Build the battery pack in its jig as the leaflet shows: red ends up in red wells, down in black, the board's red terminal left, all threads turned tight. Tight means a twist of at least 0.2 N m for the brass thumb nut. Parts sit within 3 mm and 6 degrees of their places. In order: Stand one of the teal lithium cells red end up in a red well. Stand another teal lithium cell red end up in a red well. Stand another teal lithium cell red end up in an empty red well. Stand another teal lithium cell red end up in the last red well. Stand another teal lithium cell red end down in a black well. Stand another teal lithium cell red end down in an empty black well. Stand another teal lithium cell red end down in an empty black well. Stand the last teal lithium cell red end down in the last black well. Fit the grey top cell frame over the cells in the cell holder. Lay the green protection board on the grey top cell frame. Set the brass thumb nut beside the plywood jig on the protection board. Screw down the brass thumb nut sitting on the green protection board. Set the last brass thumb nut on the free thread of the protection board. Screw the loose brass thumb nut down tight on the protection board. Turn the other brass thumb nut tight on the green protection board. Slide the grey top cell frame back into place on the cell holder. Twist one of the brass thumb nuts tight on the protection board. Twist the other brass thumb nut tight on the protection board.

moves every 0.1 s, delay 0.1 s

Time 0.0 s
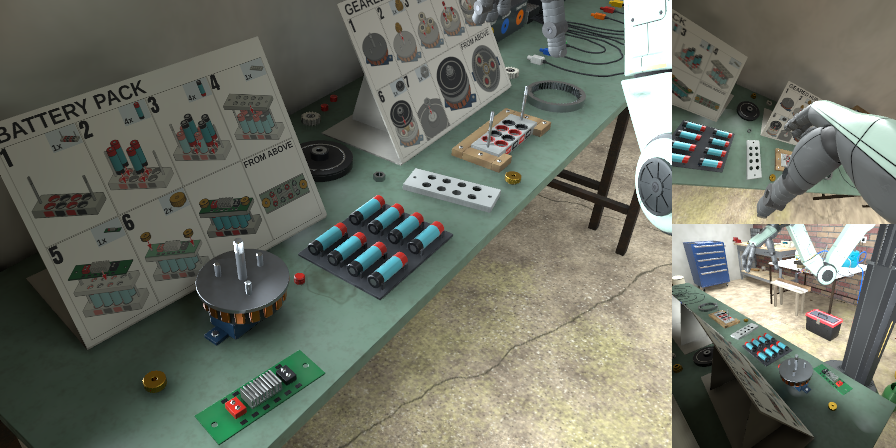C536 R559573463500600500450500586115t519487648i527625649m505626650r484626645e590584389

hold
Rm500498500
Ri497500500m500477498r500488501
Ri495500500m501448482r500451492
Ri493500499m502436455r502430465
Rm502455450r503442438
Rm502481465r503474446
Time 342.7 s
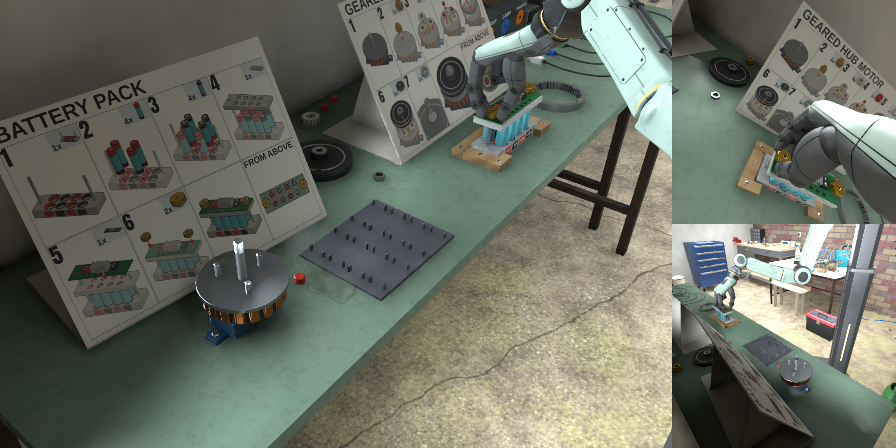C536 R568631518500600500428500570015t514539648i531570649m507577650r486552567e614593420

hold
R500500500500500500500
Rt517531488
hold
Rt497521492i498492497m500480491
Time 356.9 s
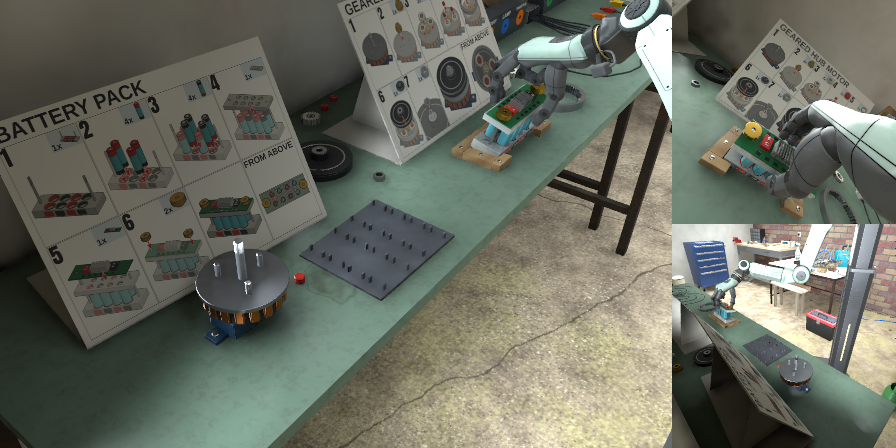C536 R583634530479596517425473561067t520513648i531599650m508600650r486549580e621593420

hold
Rt500504500i500496500m500497500
Rt500506500i500495500m500495500
Ri500495500
Rt500504500i500495500m500495500
Rt500504500i500495500m500495500
Rt500499500i500499500m500495500
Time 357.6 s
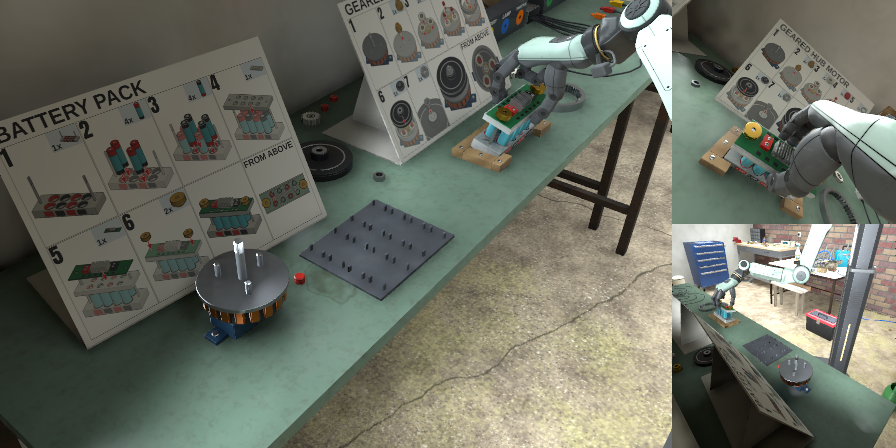C536 R583634530479596517425473561057t520518648i530594650m508595650r486549580e621593419

Rt500504500i500498500m500498500
Rt501517498i499492499m500493498r500500497
Rt502529494i499486498m500488496
Rt502532493i499485498m500486496r500500496
Rt502532492i499483497m500484496r500500497
Rr500500497
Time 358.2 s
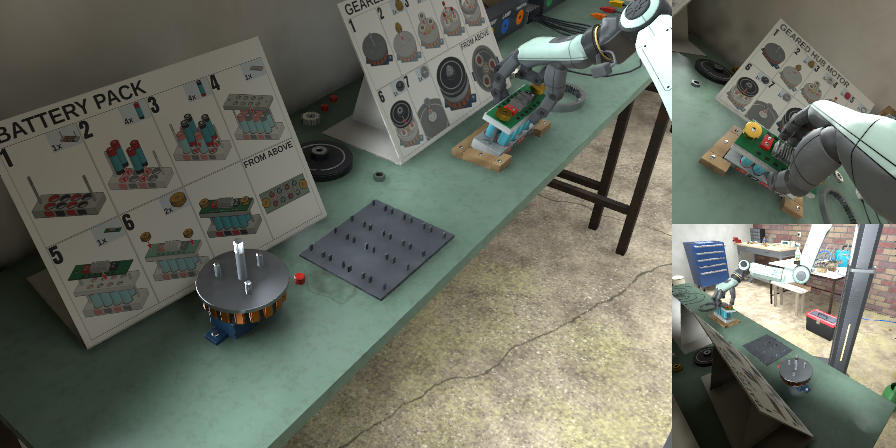C536 R583634530479596517425473561052t520521648i531592650m508592650r486549576e621593419

Rm499484496r500500497
Rr500501497
hold
R499499500500500499500r500501497
R498498501499500498500
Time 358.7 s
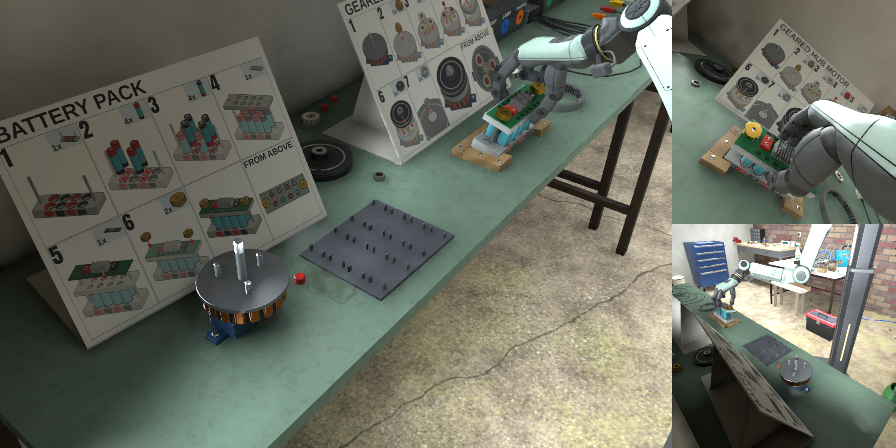C536 R583634530479596517425473561052t520521648i531592650m508592650r486550572e621593419

R498496502498500497500r500501497
R497496503497500497500
R497495503497500497500
R497496502497500496500
R497496502497500496500
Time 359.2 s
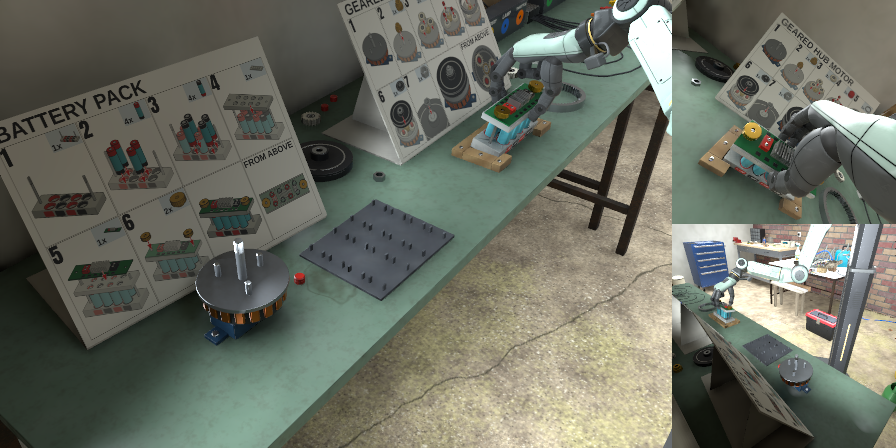C536 R582633530484598513424479562052t520520649i531591650m508591650r486551568e620592422

R497496502497500497500
R498496502498500497500
R498496501498500497500
R498496501498500497500t503533492r500501499
R499497500498500498500
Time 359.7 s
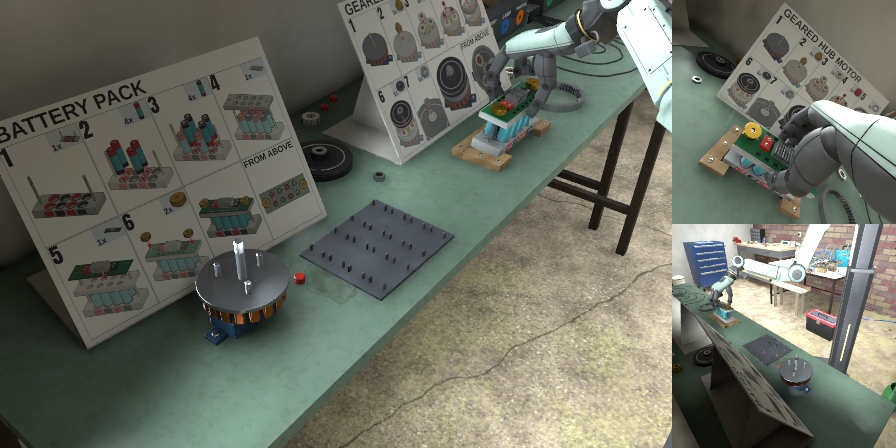C536 R581632531490599508423487563052t519520649i531591650m508591650r486551568e619591426

R500497500499500498500
hold
R499497500
R500497499499500500500
hold
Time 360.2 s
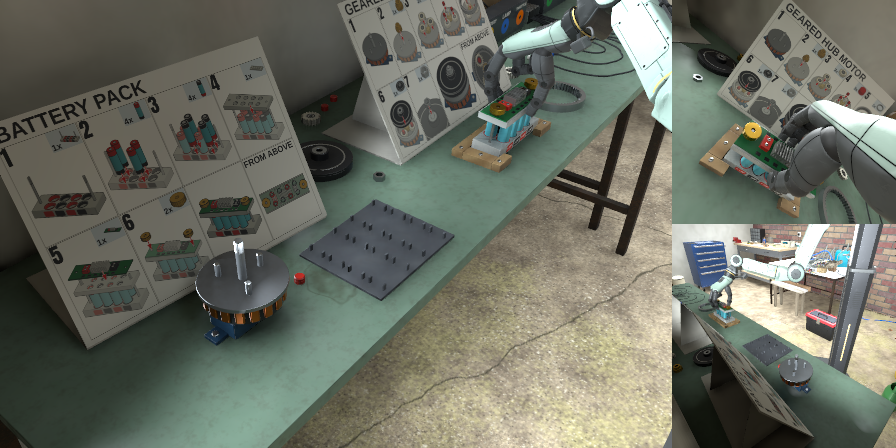C536 R580633531493600506423491563052t520520649i531591650m508591650r486552567e618590427

R500496500
hold
hold
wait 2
R500498500500500499500
R499499500
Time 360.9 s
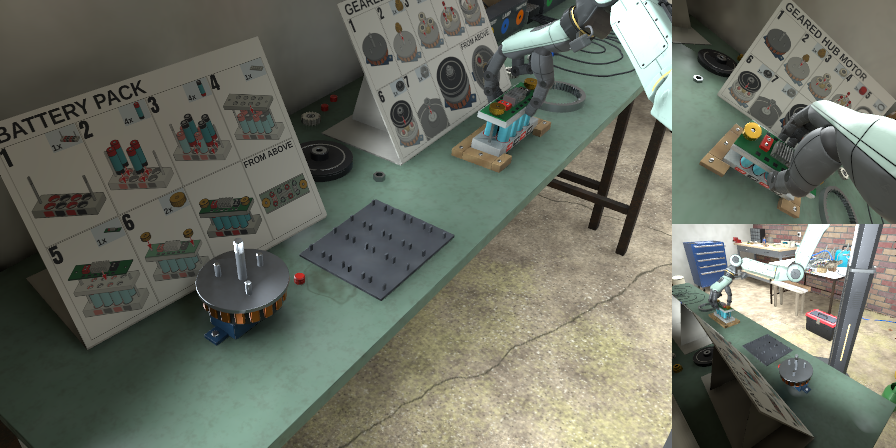C536 R580632531493600505423491563052t520520649i531591650m508591650r486552567e618590428

R499499501499500498500
R499500501498500498500
R498499501
R499497501499500499500
R499496501499500498500
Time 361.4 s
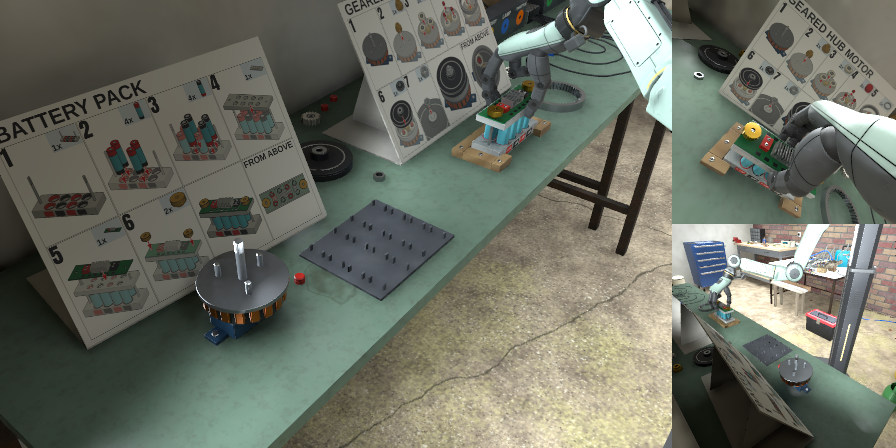C536 R580634532496600503423495563052t520520649i531591650m508591650r486552567e617589430

R499498500499500498500
R499499500
R499499500
R500499499
R500499499
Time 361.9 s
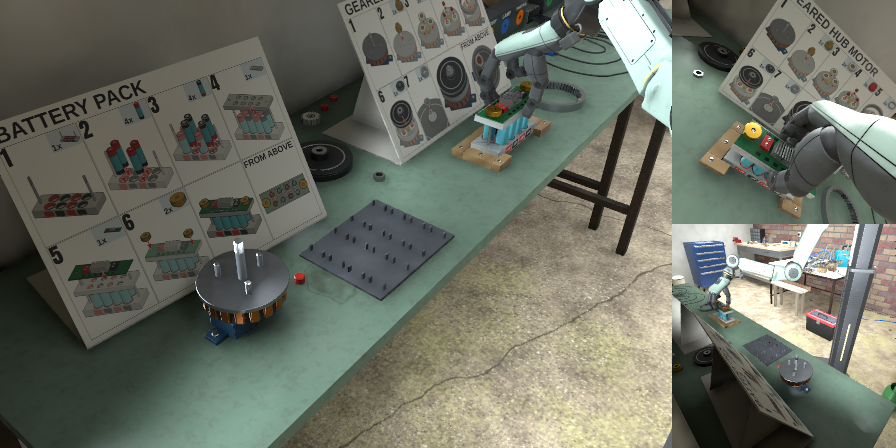C536 R579634532499600502422498563052t520520649i531591650m508591650r486552567e616589431

hold
R500498500
hold
hold
hold
hold
R500498499500500500500
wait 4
R501499499
hold
hold
R500497500
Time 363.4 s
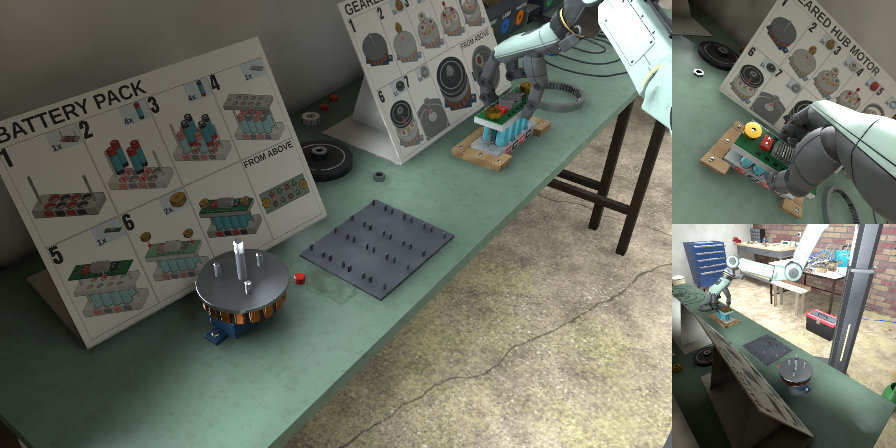C536 R579635532499600502422498563052t520520649i531591650m508591650r486552567e616589431

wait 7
R500497499t503531493m500485496
R500499499t501515498i499492499m500493498
Rt500499500i500501500m499500500
Rm500501500
hold
Rt500500499i500501500m500501500
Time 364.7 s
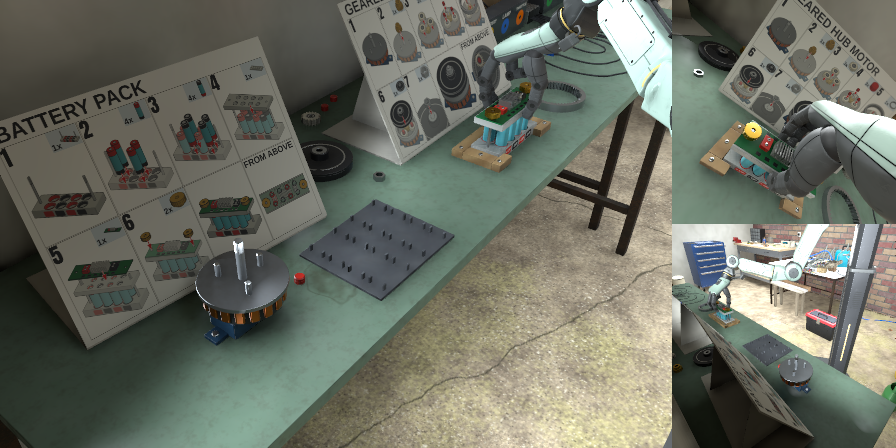C536 R579635532499600502422498563056t520518649i531593650m508593650r486552567e616589431

Rt500499500
Rt500495500i500505500m500505500r500499501
Rt500493501i500508500m500508500r500498506
Rt500495500i500506500m500506500r500497508
Rt500498500i500502500m500502500r500497508
Ri500499500r500499506
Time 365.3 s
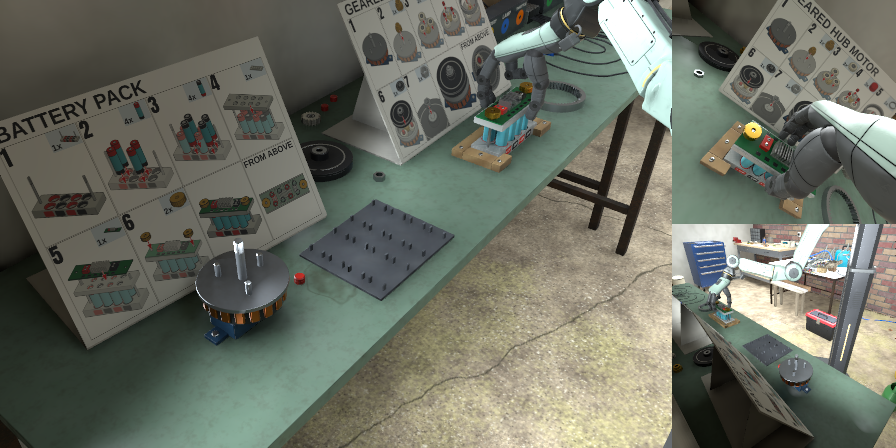C536 R579635532499600502422498563070t519512649i531601650m508601650r486549573e616589431

Rt500501500r500500504
hold
hold
R500494500r500500501
R500485500
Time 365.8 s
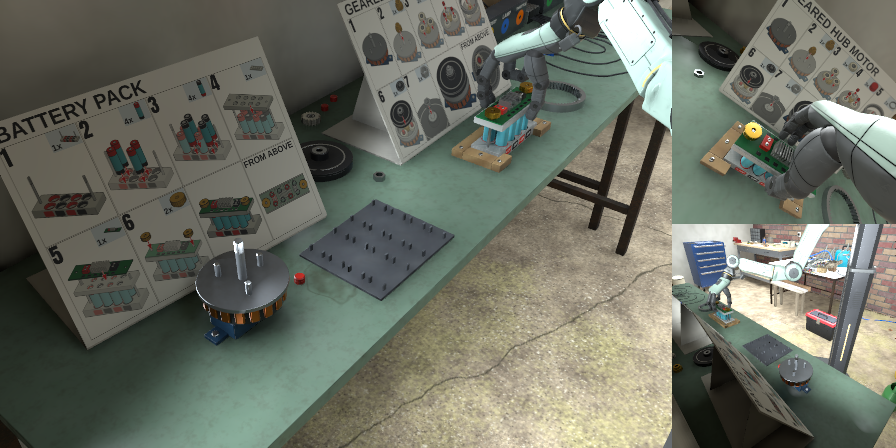C536 R579635532499600502422498563069t519512649i531600650m508600650r486548579e616589431

R501479500
R501479500
R500486500
hold
R500499501
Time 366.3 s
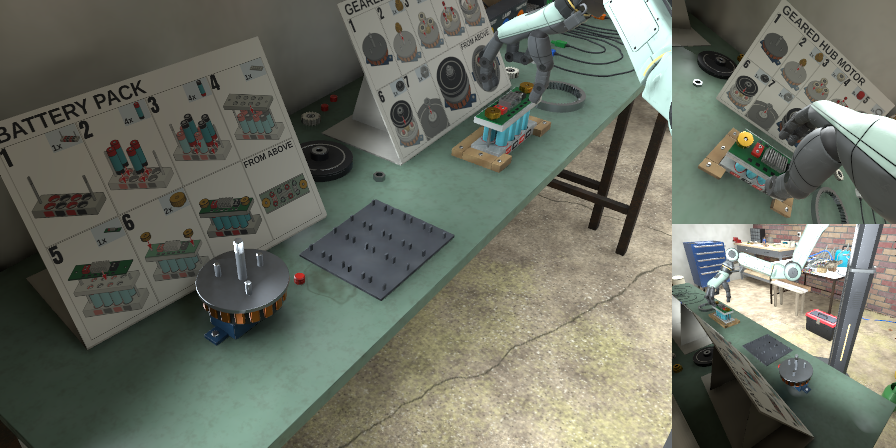C536 R579626532499600502422498563069t519512649i531600650m508600650r486548580e616588432

hold
hold
R503499503500499500500t500504500i500496500m500496500
R508498509500498500500t500507500i500493500m500492500
R511498514499497499500t500510500i500490500m500490500
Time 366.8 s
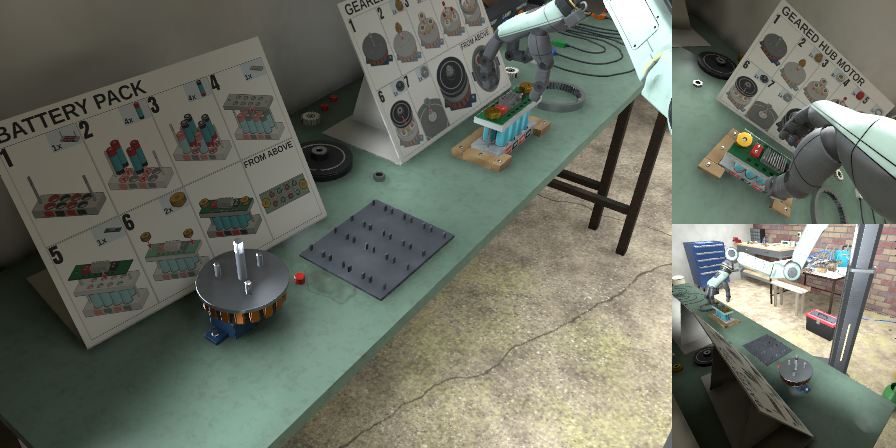C536 R580625533499600502422498563067t519513649i531599650m508600650r486548580e616588433

R513498516499496499500t500511500i500490500m500489500
R513498516500496500500t500510500i500489500m500493500
R513498516500496500500t500508500i500495500m500494500
R512497514500497499500t500503500i500496500m500495500
R510497512500497499500t500499500m500498500
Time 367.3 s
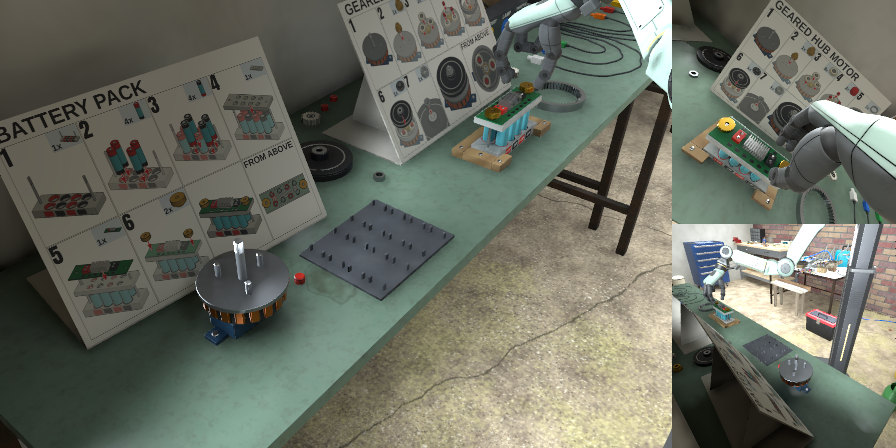C536 R587624541499600501418499557038t520528649i531584650m508586650r486548580e619582443

R507499509t500506498i499495499m500496498r500500499
Rt500501500i500499500m500499500r500500501
R500500500500500500500i500501500r500500501
hold
hold
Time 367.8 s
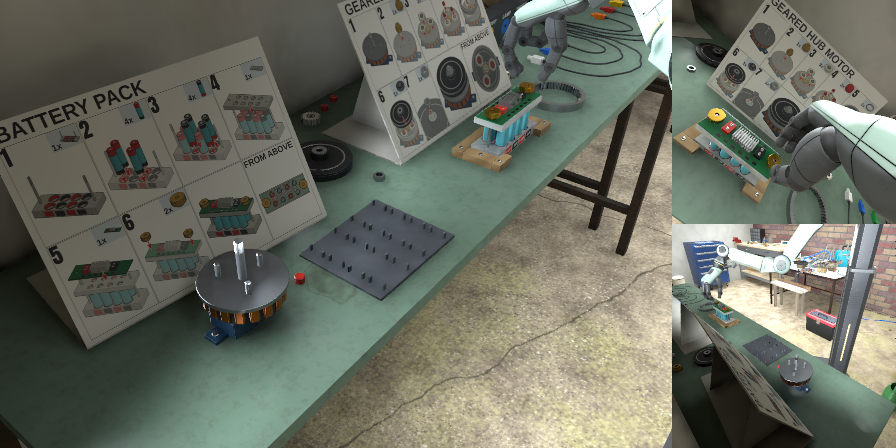C536 R590624545500600500416500555032t519530648i531581650m508582650r486548580e620580448

R500500500r500500499
hold
hold
hold
R501507500
R501515500
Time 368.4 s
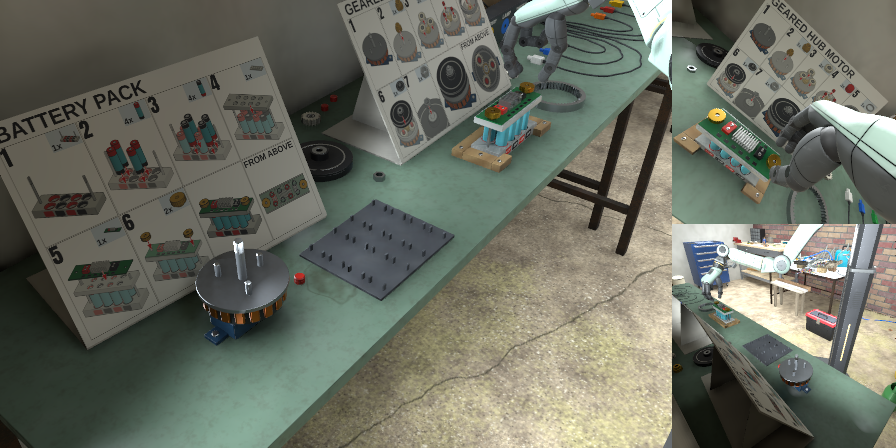C536 R590624545500600500416500555034t519530649i531582650m508582650r486548579e620580448

R501516500
R500511500
R500506500
hold
hold
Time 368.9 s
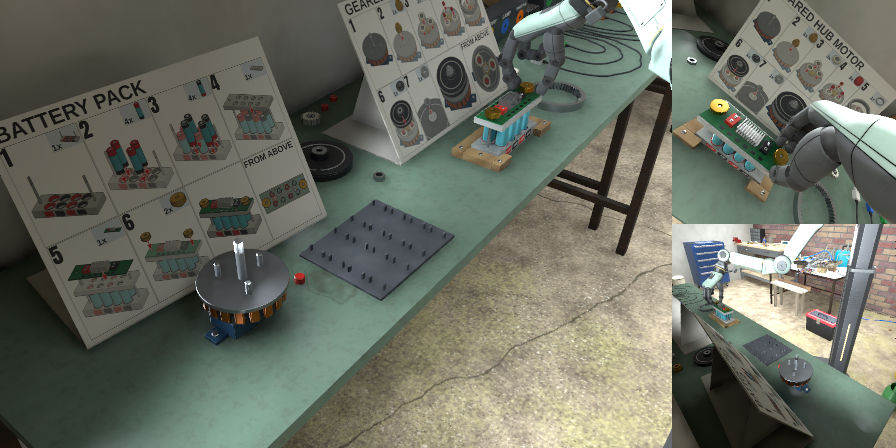C536 R590630545500600500416500555034t519530649i531582650m508582650r486548579e620580447

hold
Rt500504500i500497500m500496500
Rt500505500i500495500m500494500
Rt500505500i500495500m500494500
Rt500505500i500495500m500494500
Rt500504500i500495500m500494499
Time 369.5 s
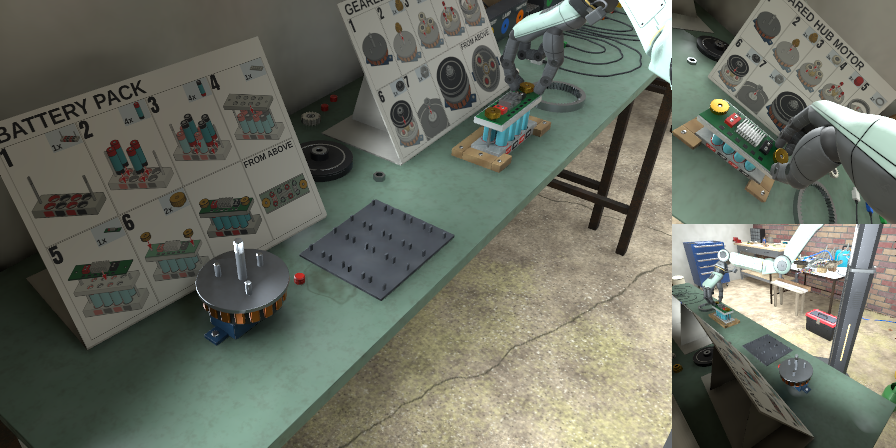C536 R590630545500600500416500555023t520535649i531577650m508576651r486548579e620580447

Rt500501500i500495500m500499499
Rt500506498i500497499m500496498
Rt501518494i499493497m500490496r500500497
Rt502523492i498490496m499488495r500500496
hold
Rm499488495r500500497
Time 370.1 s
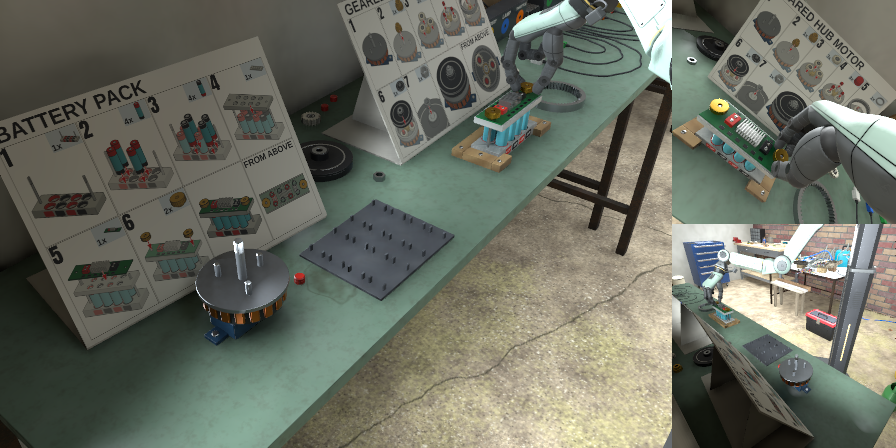C536 R590630545500600500416500555018t520538648i531574650m508574650r486548577e620580447

Rr500500497
Rr500500497
Rr500501497
Rt501520494r500501497
hold
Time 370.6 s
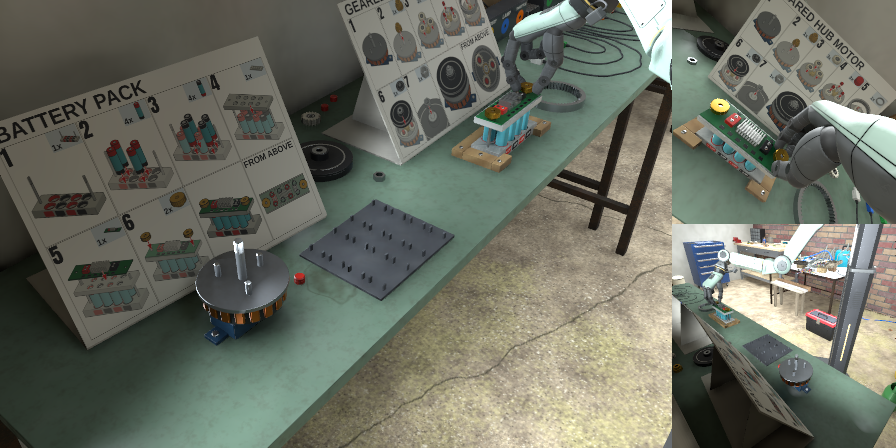C536 R590630545500600500416500555017t520538648i531574650m507574650r486549572e620580447

Ri498490497r500501497
R500499501
R500498501
Rt501521493m500489496r500502499
hold
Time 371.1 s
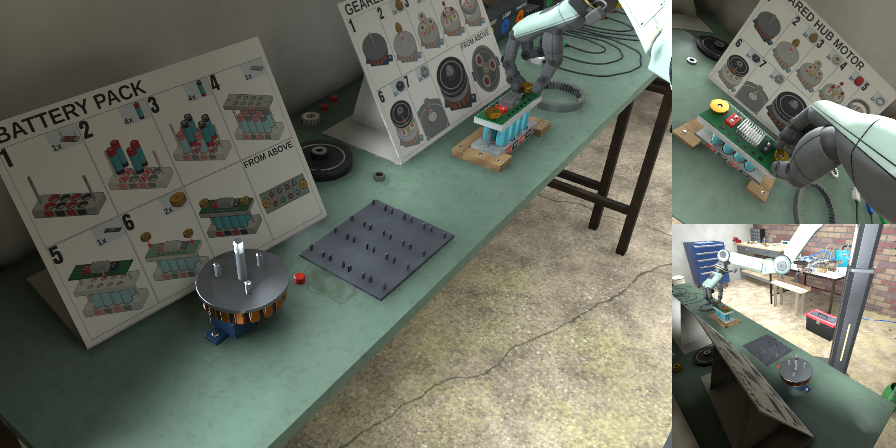C536 R590630545500600500416500555017t520538648i531574650m507574650r486551568e620580447

hold
R500499500500505500500
R500499500500510500500
R500498500500513500500
R500499500500515500500
R500499500500516500500
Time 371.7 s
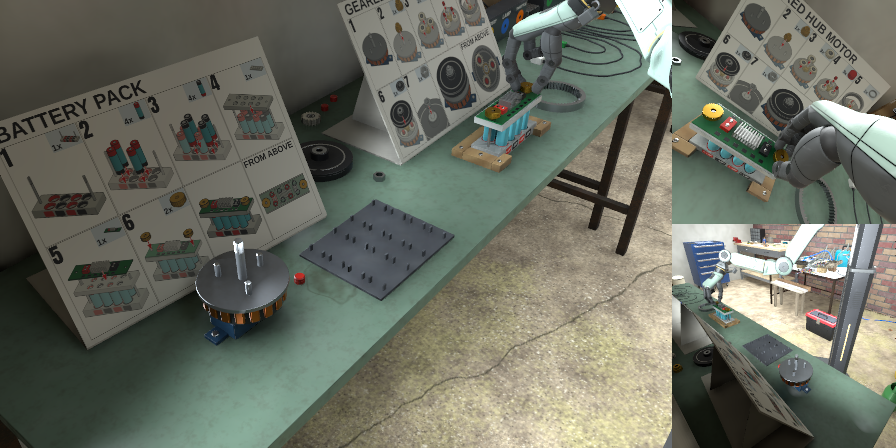C536 R590630545500600500424500565017t518538648i531574650m508574650r486552568e619582444

R500499500500515500500t505524492i498490497m500487494
R500499500501514500500t507527491i498489496m500485493
R501499500501514500500t509530489i498488495m499483492
R501499500500511500500
R501499501500508499500t511530489i498489496m498482492
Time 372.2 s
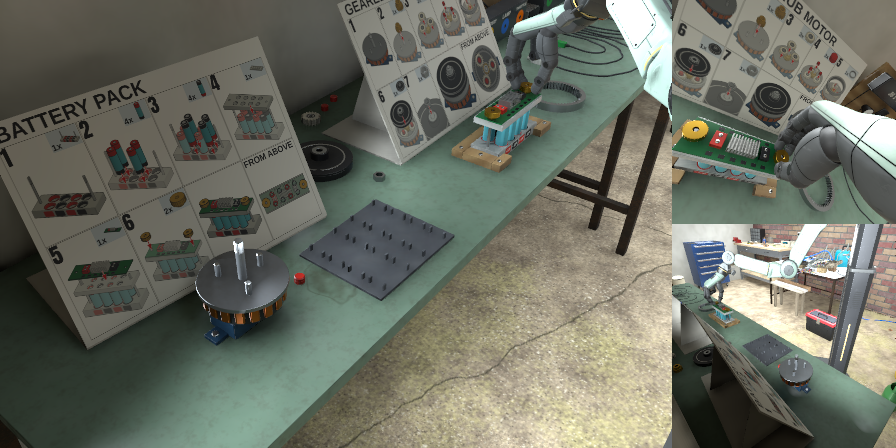C536 R590630545499600501445499583016t514538648i531572649m509575651r486552568e617586437

R501498501500505499500t512530489
hold
R500499500
Rt512530489i497488496m500485493
Rt510523492i497491497m500489495
Rt503508498i499497499m500496498
Rt499500500i500500499m499500500
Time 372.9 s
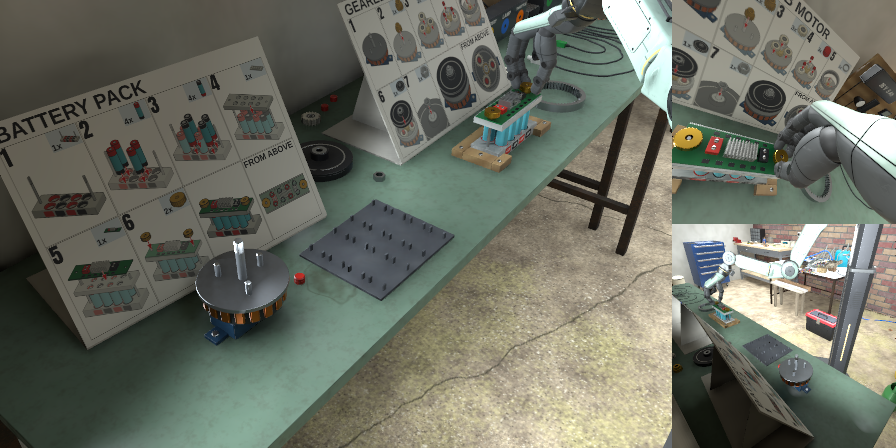C536 R590630545500600501451500587016t515538648i531572649m507573650r486552568e617586436

Rt500499500i500501500
Rm500501500
Rt501500500i500501500
Rt501498500i500503500m500503500
Rt503495500i500507500m501507499r500498503
Rt504495500i499507500r500497507
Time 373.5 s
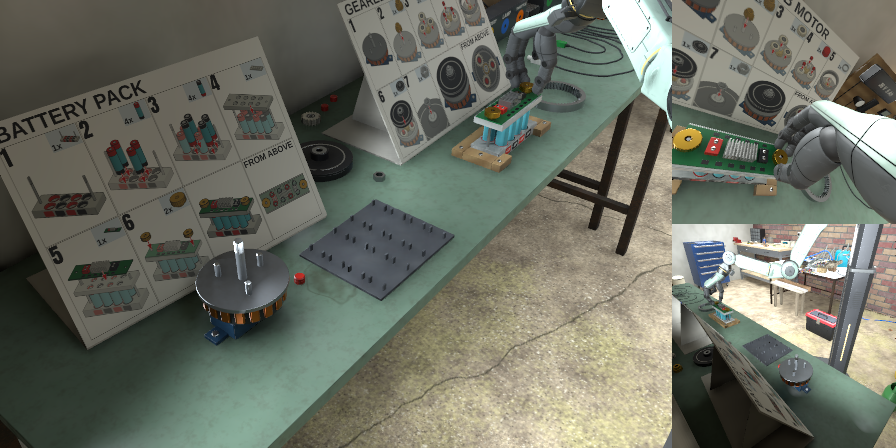C536 R590630545500600501451500587023t514534648i532576649m507576650r486552568e617586436

Rt504498500i499503500m501503499r500497508
Rr500499507
Rr500500505
Ri500500501m500500501r500500503
Rr500500502
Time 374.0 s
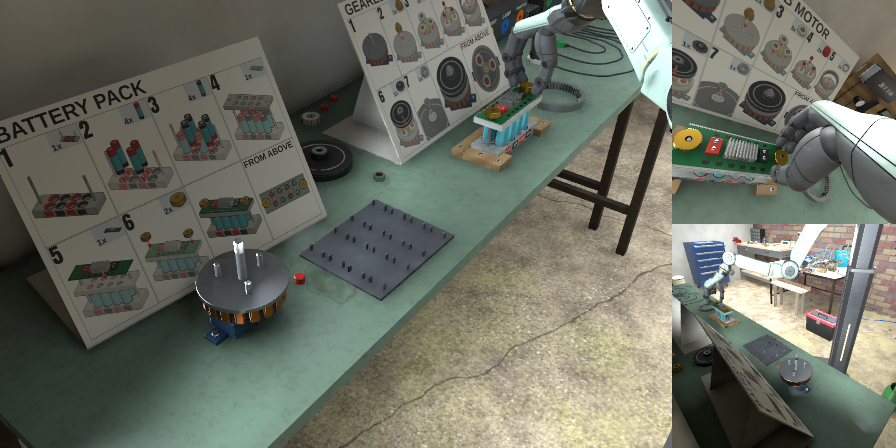C536 R590630545500600500451500587030t519531648i531581649m508581649r486549578e617586436

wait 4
R500501499
hold
R500500500
hold
hold
R500490500500499500500t501499501i500501500m500501500
